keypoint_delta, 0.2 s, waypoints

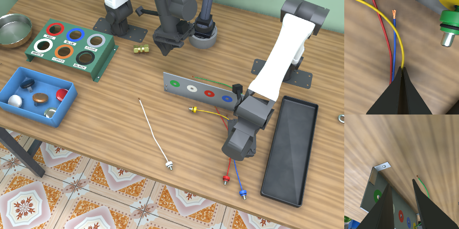R -22 809 706, 21 95 -23, 56 8 82, 30. L 183 888 450, -3 100 9, 100 4 -8, 2. Camera 911, -1 87 50, 100 1 0

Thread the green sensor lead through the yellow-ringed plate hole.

R500500500 L486469506486501486495500485
